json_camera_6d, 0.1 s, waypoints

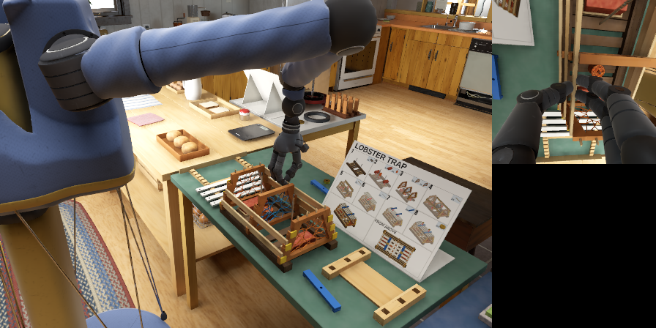R 136 51 1324, -7 91 41, -83 17 -53, 1, tips 0 -12 176, 15 12 177, -15 12 178. Camera 1575, 1 -89 -45
{"arm": {"position": [0.136, 0.051, 1.324], "rotation": [0.553, 0.374, -0.745, -0.831, 0.174, -0.529], "gripper": 0.001, "thumb": [0.000, -0.012, 0.176], "index": [0.015, 0.012, 0.177], "middle": [-0.015, 0.012, 0.178]}}

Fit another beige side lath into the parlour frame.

{"arm": {"position": [0.136, 0.056, 1.326], "rotation": [0.553, 0.373, -0.745, -0.831, 0.174, -0.529], "gripper": 0.000, "thumb": [0.000, 0.010, 0.163], "index": [0.015, -0.005, 0.170], "middle": [-0.015, -0.007, 0.169]}}
